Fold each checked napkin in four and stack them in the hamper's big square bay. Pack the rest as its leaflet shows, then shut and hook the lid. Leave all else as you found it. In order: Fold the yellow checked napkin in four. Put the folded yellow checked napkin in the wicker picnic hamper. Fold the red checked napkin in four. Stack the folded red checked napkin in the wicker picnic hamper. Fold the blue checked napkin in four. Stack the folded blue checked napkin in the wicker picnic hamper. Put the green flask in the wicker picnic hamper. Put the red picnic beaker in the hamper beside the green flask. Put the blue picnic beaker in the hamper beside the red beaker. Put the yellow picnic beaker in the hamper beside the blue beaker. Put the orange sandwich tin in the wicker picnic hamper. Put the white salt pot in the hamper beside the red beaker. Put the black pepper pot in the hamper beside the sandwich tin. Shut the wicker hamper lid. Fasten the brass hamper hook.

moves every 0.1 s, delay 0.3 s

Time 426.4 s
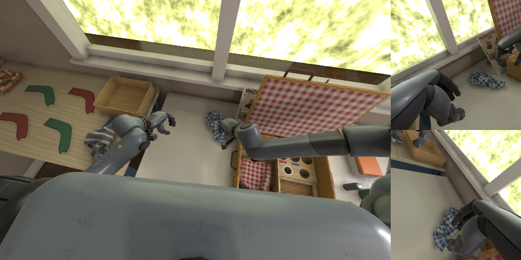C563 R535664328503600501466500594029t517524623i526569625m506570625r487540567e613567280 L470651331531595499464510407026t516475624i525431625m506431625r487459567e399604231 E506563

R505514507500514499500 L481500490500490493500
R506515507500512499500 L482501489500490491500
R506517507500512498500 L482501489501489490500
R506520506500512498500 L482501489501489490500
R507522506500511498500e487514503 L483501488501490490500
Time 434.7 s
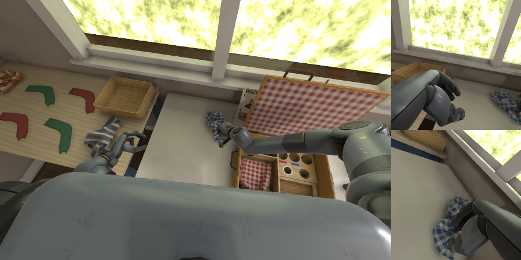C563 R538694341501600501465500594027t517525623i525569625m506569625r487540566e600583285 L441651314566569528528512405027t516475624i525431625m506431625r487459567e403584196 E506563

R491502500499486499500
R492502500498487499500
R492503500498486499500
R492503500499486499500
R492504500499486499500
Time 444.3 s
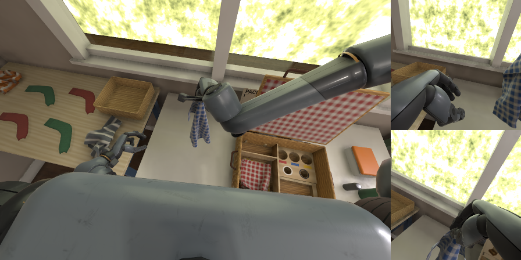C563 R502611340473594519516485598000t518545621i524556625m506549623r486543556e592529301 L441651313566569528528512405027t516475624i525431625m506431625r487459567e403584196 E506563

hold
hold
hold
hold
hold
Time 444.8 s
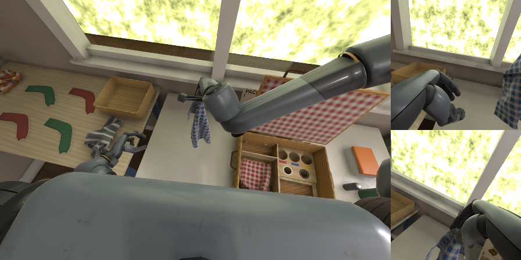C563 R502611340473594519516485598000t518545621i524556625m506549623r486543556e592529301 L441651313566569528528512405027t516475624i525431625m506431625r487459567e403584196 E506563

R497501503500504500500 L506498507501498498500t501499500i500501500m500501500
R494502506500508500500 L512496514502497496500
R494503508500509500500 L514495516502496495500
R494503509500509500500 L514495516502496496500
R493503508500509500500i498481492 L514494516502496496500
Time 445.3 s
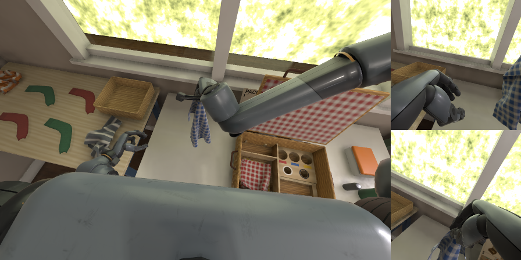C563 R501611341474594520520485597000t518545621i524556625m506549623r486543556e591529302 L443650316567567530530512405026t517474624i525432625m506432625r487459567e405586196 E506563

R493503507500509500500e483503508 L514494516502496495500
R494502507501509500500e482502508 L514495516502496495500
R493502508501508500500 L513495516502496495500
R493503508500508500500i498480491 L513496516501496495500
R494504508500509500500 L514496516502496496500
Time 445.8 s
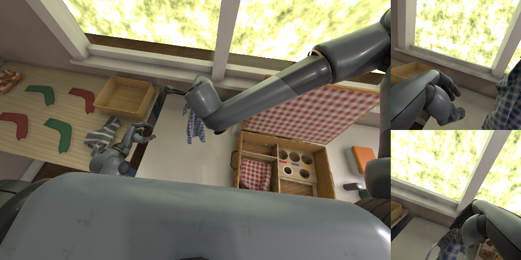C563 R498612346477594524536485592000t518545621i524557625m506548622r486543556e582531307 L451647325571560538538513408025t517474624i525432625m506432625r487459567e418598198 E506563

R494502508500509500500 L515494516502496496500
R493503507500509500500 L514495515502496495500e520514509
R493503507500509500500 L514495516502496495500e518513510
R493503507500508500500 L513495516502496496500
R493502508500508500500 L514495516502496496500
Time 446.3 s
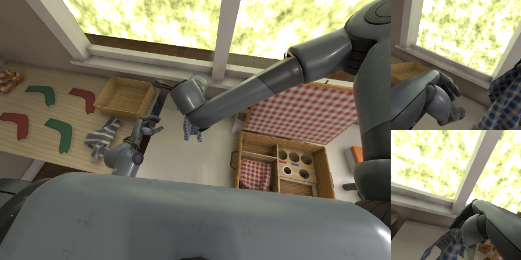C563 R494615350482594527551485585000t519545621i524557625m506548622r486543556e574535310 L459644334573552545546512412025t517474624i525432625m506432625r487459567e432606202 E506563

R494503508500509500500e482503503 L514495516502496495500
R494503507500509500500e482504503 L514495516502496495500e522507512
R493502506500508500500 L513495515502496496500e518505511
R495501504 L508497509
hold
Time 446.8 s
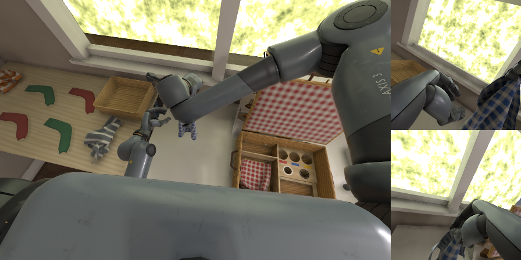C563 R491616355486594530564485575000t519545621i524556625m506548622r486543556e565538312 L467641343573544552553511416025t517474624i525432625m506432625r487459567e444612208 E506563

hold
hold
hold
hold
hold
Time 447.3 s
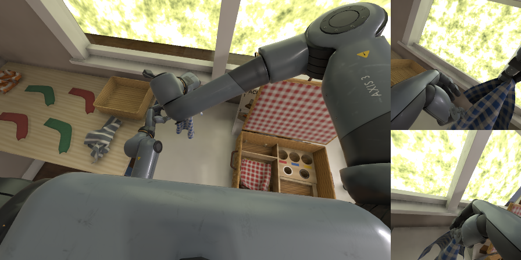C563 R490616356488595530568485572000t519545621i524556625m506548622r486543556e561540313 L470640347573541555556510418025t517474624i525432625m506432625r487459567e449613211 E506563

hold
R500500500500501500500
hold
L500500500500500499500
hold
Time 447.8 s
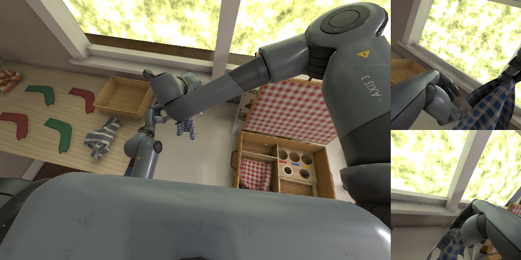C563 R490616356488595530568485572000t519545621i524556625m506548622r486543556e561540313 L470640346573541555556510418025t517474624i525432625m506432625r487459567e449613211 E506563

hold
hold
hold
hold
hold
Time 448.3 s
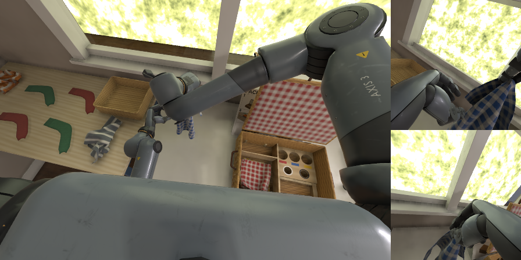C563 R490616356488595530569485571000t519545621i524556625m506548622r486543556e561540313 L470640347573540555556510418025t517474624i525432625m506432625r487459567e449613211 E506563

hold
hold
hold
hold
hold
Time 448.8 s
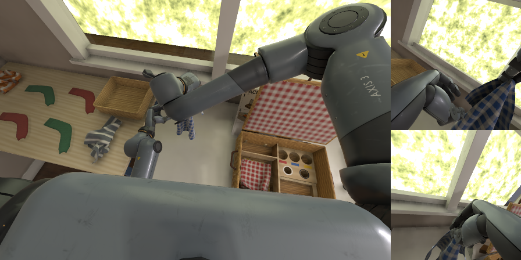C563 R490616356488595530569485571000t519545621i524556625m506548622r486543556e561540313 L470640347573540555556510418025t517474624i525432625m506432625r487459567e449613211 E506563

hold
hold
hold
hold
hold
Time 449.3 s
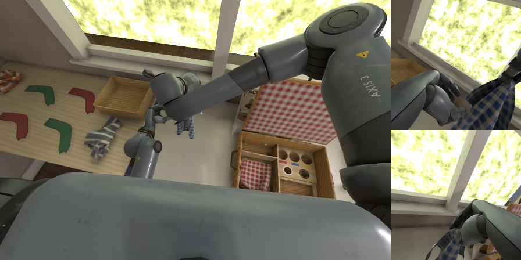C563 R490616356488595530569485571000t519545621i524556625m506548622r486543556e561540313 L470640347573540555556510418025t517474624i525432625m506432625r487459567e449613211 E506563

hold
hold
hold
hold
hold
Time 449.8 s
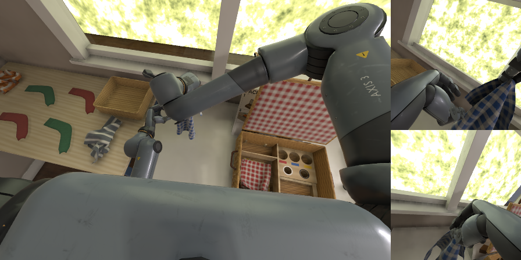C563 R490616356488595530569485571000t519545621i524556625m506548622r486543556e561540313 L470640347573540555556510418025t517474624i525432625m506432625r487459567e449613211 E506563

hold
hold
hold
hold
hold
hold
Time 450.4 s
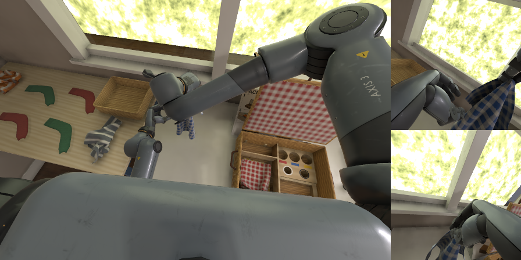C563 R490616356488595530569485571000t519545621i524556625m506548622r486543556e561540313 L470640347573540555556510418025t517474624i525432625m506432625r487459567e449613211 E506563

hold
hold
hold
L501499504
L502498509
L503498512e501505511
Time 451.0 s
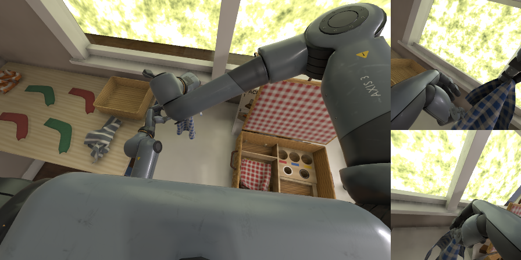C563 R490616356488595530569485571000t519545621i524556625m506548622r486543556e561540313 L470640347573540555556510418025t517474624i525432625m506432625r487459567e449613211 E506563

L503498512e499505511
L504499511e500504510
L505499510e502504510
L506499510e504504510
L508500509e505503509
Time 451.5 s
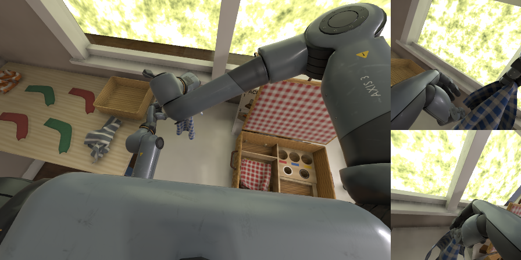C563 R490617356488595530569485571000t519545621i524556625m506548622r486543556e560540313 L471639351573540555556510418025t517474624i525432625m506432625r487459567e449615216 E506563

L510500509e504502509
L511500508e504502508
Le502502505
L502500501
R500499499
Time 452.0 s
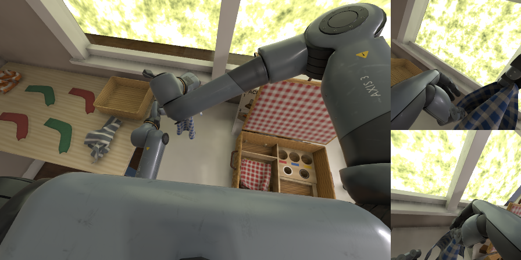C563 R490617356488595531569485571000t519545621i524556625m506548622r486543556e560540313 L475639357573540555556510418025t517474624i525432625m506432625r487459567e451617221 E506563

hold
hold
hold
hold
hold
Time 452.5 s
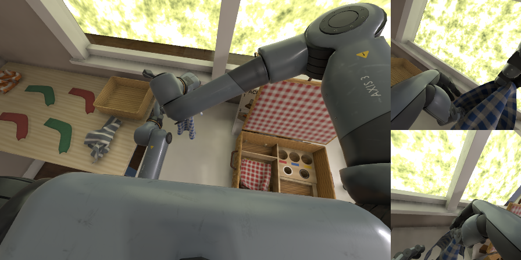C563 R490616356488595530569485571000t519545621i524556625m506548622r486543556e561540313 L477639358573540555556510418025t517474624i525432625m506432625r487459567e452618222 E506563

hold
hold
hold
hold
hold
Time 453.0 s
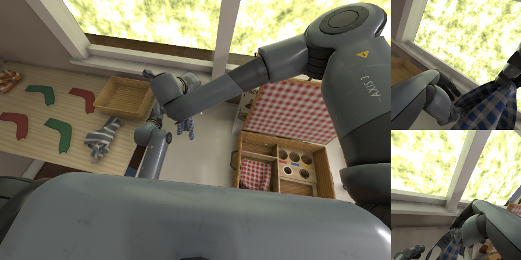C563 R490616356488595530569485571000t519545621i524556625m506548622r486543556e561540313 L477639358573540555556510418025t517474624i525432625m506432625r487459567e452618222 E506563

L499500500t500494500i499506500m500505500
L499500499e495500500
L499501499m500505500e494500499
Lt500496499i500503499m500502499e495500500
Lt500499500i500501500m500502500
hold
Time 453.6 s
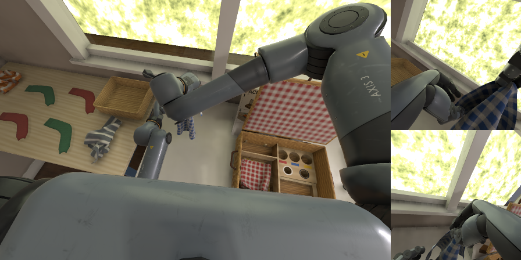C563 R490616356488595530569485571000t519545621i524556625m506548622r486543556e561540313 L476639358573540555556510418017t517470624i525436625m506436625r487459567e451618222 E506563

hold
Lt500495500i500505500m500504500
Li499506500m500505500
Lt500494500i499506500m500505500
Lt500495500i499506500m500505500
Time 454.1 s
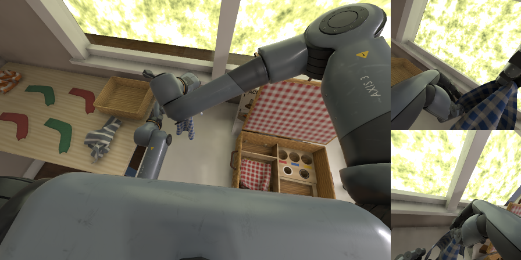C563 R490617356488595530569485571000t519545621i524556625m506548622r486543556e560540313 L476639357573540555556510418012t517467624i525439625m506439625r487459567e449618222 E506563

Lt500495500i499506500m500505500
Lt500494500i499507499m500505500
Lt500492499m500506499
Lt500496499m500507499
Lt501481494i499510497m500509496r500500499
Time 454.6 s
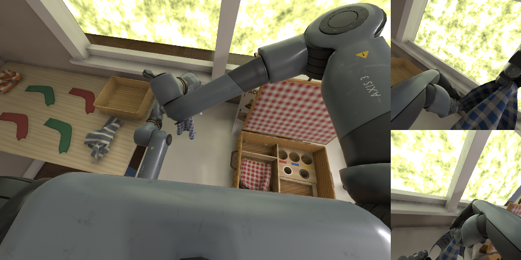C563 R490617356488595530569485571000t519545621i524556625m506548622r486543556e561540313 L476639358573540555556510418000t517462625i524446626m506446625r487459567e449618222 E506563

Lt503468486i499517493m500514491r500500497
Lt506458479i498521490m500518488
Lm500517489r500500497
Lr500500497
Lt506461480r500500497
Lr500500497
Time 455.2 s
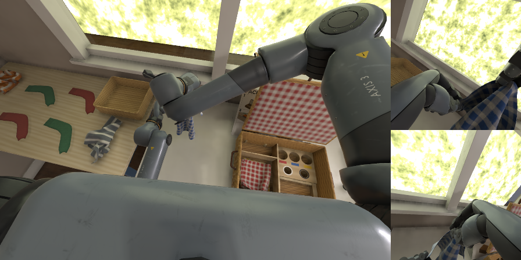C563 R490617356488595530569485571000t519545621i524556625m506548622r486543556e561540313 L476639358573540555556510418000t517460625i524448625m506449625r487459564e449618222 E506563

Lr500500497
hold
Lr500499498
Lr500499498
hold
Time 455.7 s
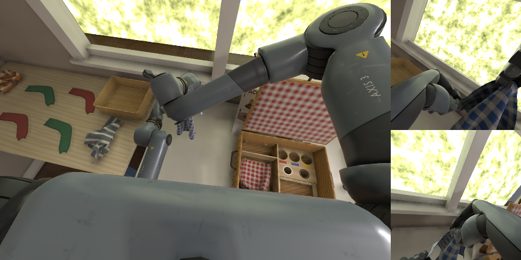C563 R490617356488595530569485571000t519545621i524556625m506548622r486543556e561540313 L476639358573540555556510418000t517460625i524447626m506450625r487459560e449618222 E506563

Lr500499499
Rt502521490i499483493m500492495
Rt500514494i499487495m500495497 Lr500499499
Rt500509497i499490497m500498499
Rt499505498i499491497m500499499
Rt499503499i499492498m500499500
Rt499502499i499493497m500501500
Rt498501500i499494498m500501501r500499501
Rt498500500r500499502
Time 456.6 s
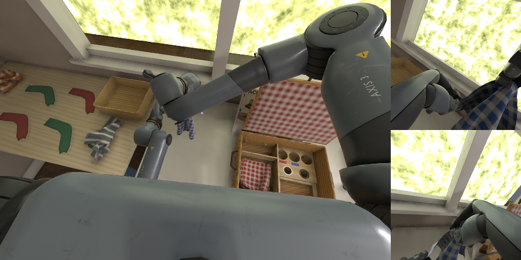C563 R490617356488595530569485571000t519545622i524557625m506548623r486543556e561540313 L476639358573540555556510418000t517460625i524447626m506450625r486457556e449618222 E506563

Rr500499503
Rt498499500i500495498m500501500
Rr500499502
Rr500499502
Rr500499502
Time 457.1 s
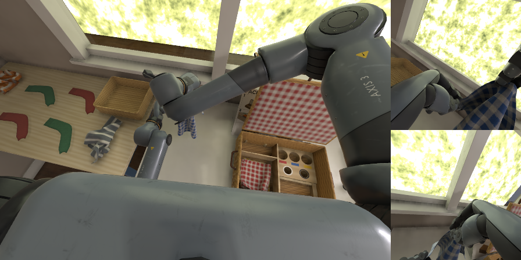C563 R490617356488595531569485571000t519544622i524557626m506549624r487542558e561540313 L476639358573540555556510418000t517460625i524447626m506450625r486457556e449618222 E506563

Rr500500502
Rt499501500
hold
Ri500497499
hold
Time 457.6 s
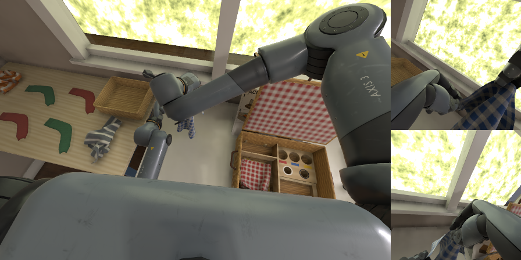C563 R490617356488595530569485571000t518541623i524555625m506551624r487541561e561540313 L476639358573540555556510418000t517460625i524447626m506450625r486457556e449618222 E506563

Rr500500501
hold
hold
hold
hold
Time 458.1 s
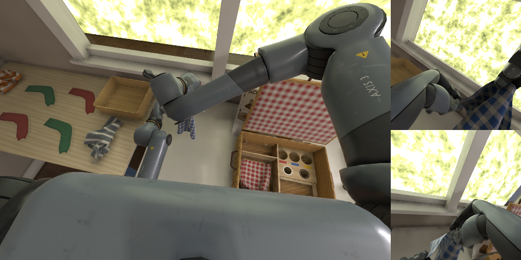C563 R490617356488595530569485571000t518541623i524555625m506551624r487541562e561540313 L476639358573540555556510418000t517460625i524447626m506450625r486457556e449618222 E506563

hold
hold
hold
hold
hold
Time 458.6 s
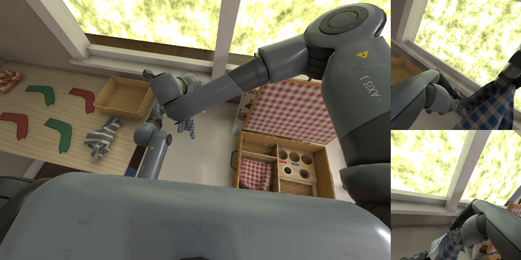C563 R490617356488595530569485571000t518541623i524555625m506551624r487541563e561540313 L476639358573540555556510418000t517460625i524447626m506450625r486457556e449618222 E506563

hold
hold
hold
hold
hold
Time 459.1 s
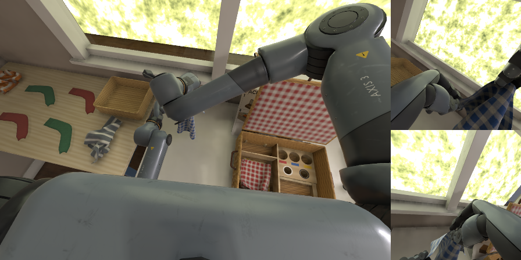C563 R490617356488595530569485571000t518541623i524555625m506551624r487541563e561540313 L476639358573540555556510418000t517460625i524447626m506450625r486457556e449618222 E506563

R502500499500498500500 L496495500498502503500
R504499499500496500500 L493490501497504506500
R505499499500495500500 L492488502497505507500e473502507
R504499498499495500500 L492488502497505507500e469501509
R504499498499496501500 L492488501497505507500e471500509
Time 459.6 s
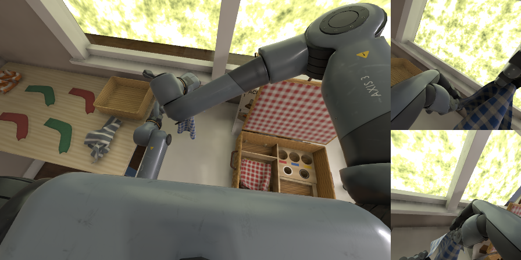C563 R490617356488595530568485572000t518541623i524555625m506551624r487541563e561540313 L475639357573542553555510417000t517460625i524447626m506450625r486457556e448618222 E506563

R505499498499496501500 L492488501496505507500e473499509
R506499498500496500500 L492488501496505507500e474499511
R505499498500496500500 L493489501497505507500e475497511
R505499497499496500500 L493489501497505507500e475496511
R505498498499496500500 L492489500496505507500
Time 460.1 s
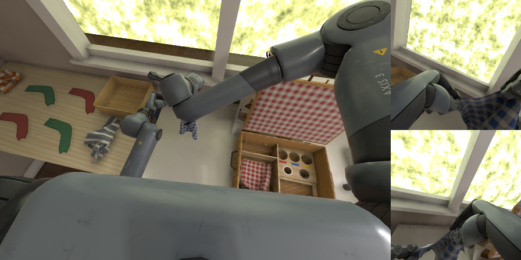C563 R492616355485595528562487577000t518541623i524555625m506551624r487541563e567538312 L471633358572554545546511412000t517460625i524447626m506449625r486457556e433618227 E506563

R505498498500496501500 L491490500496505506500
R506498498500496501500 L491490501497505507500
R507498497499495500500 L492489500498504507500
R507498497499495500500 L492490500498504506500
R506498497500496500500 L492490499498504506500
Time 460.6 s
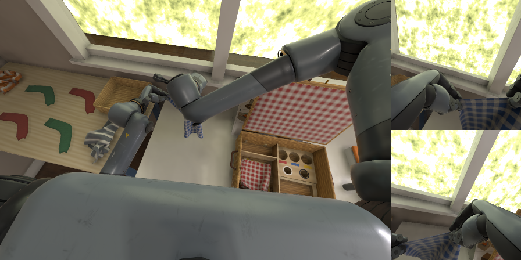C563 R495616354482595526555488583000t518539624i524554624m506551624r487541563e572537311 L467627358567566533535510407000t517460625i524447626m506449625r486457556e420616234 E506563

R506498497500496499500 L492489499498504507500
R506498496499496499500 L491490499498504506500
R506498496499496500500m500499500 L491490499498503506500
R506497496499496500500 L492490499498503506500
R506497496499496500500 L493490498498504506500
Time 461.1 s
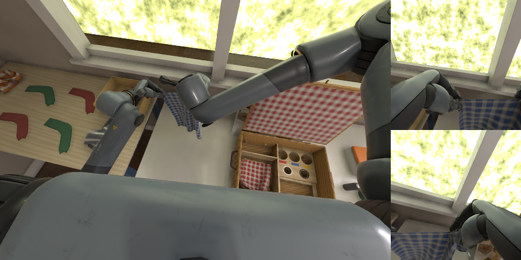C563 R497615352480595524548488587000t518538624i524554624m506551624r487541563e577535309 L463622358561575526528510404000t517459625i524447626m506449625r486457556e410612239 E506563

R507498496499496500500 L492490498498504507500
R506498495500496499500 L492490498498504507500
R506497495500496499500e509493495 L492490498498504506500
R506497496499496500500e507493495 L492491498498503506500
R504498497 L495494498499502504500
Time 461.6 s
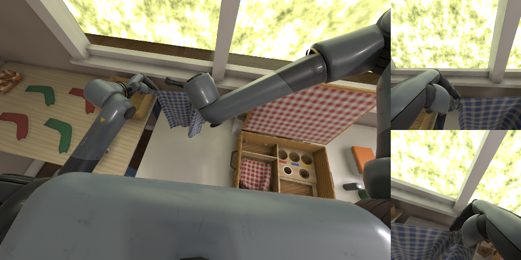C563 R500613350478595521540490591000t518539624i524554624m506551625r487541563e583533307 L458617356552583518519509402000t516459625i524447626m506449625r486457556e402608244 E506563

hold
hold
hold
hold
hold
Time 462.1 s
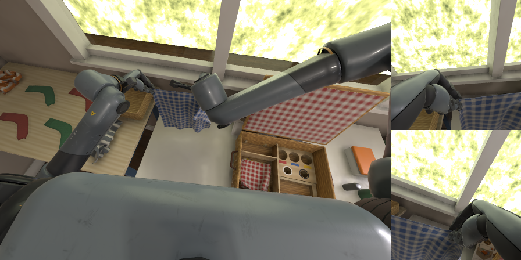C563 R502613348477596519535490593000t518539624i524554624m506551625r487541563e586531305 L455613355546588514513508401000t516459625i524447626m506449625r486457556e398604248 E506563

hold
R501500500
hold
hold
hold
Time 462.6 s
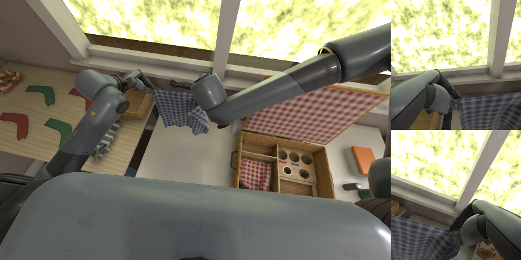C563 R502613348477596519535490593000t518539624i524554624m506551625r487541563e586531305 L455613355546588514513508401000t516459625i524447626m506449625r486457556e398604247 E506563

hold
hold
hold
hold
hold
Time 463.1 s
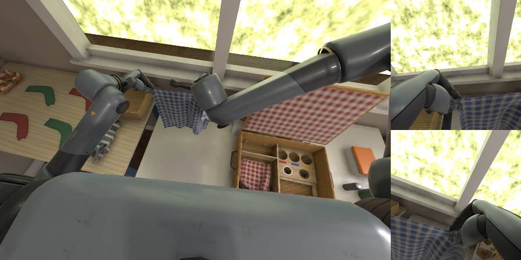C563 R502613348477596519535490593000t518539624i524554624m506551625r487541563e586531305 L455613355546588514513508401000t516459625i524447626m506449625r486457556e398604247 E506563

hold
hold
hold
hold
hold
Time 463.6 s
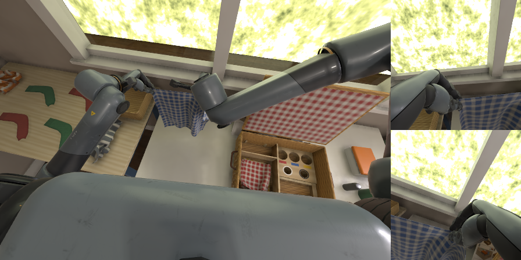C563 R502613348477596519535490593000t518539624i524554624m506551625r487541563e586531305 L455613355546588514513508401000t516459625i524447626m506449625r486457556e398604247 E506563

hold
hold
hold
hold
hold
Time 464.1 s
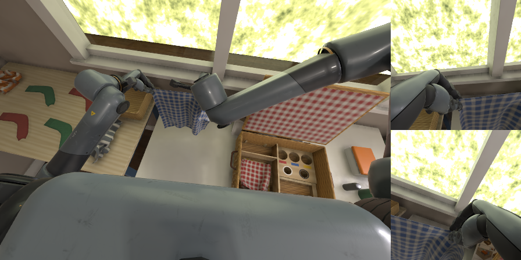C563 R502613348477596519535490593000t518539624i524554624m506551625r487541563e586531305 L455613355546588514513508401000t516459625i524447626m506449625r486457556e398604247 E506563

hold
hold
hold
hold
hold
